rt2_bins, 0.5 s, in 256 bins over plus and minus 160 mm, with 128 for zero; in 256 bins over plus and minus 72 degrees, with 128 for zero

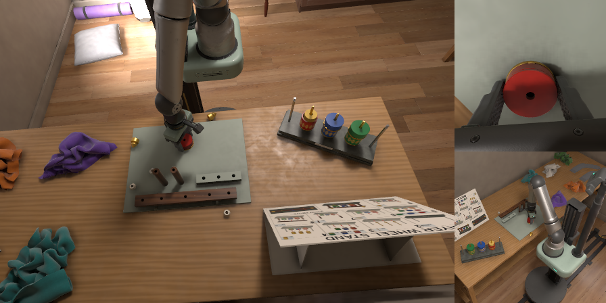R -99 -371 25, 0 0 -100, -46 -89 0, 58. Base. Camera 78 -856 833, -3 47 -88, 100 -6 -6

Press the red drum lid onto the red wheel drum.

0 130 128 141 128 128 128 155 128 128 128
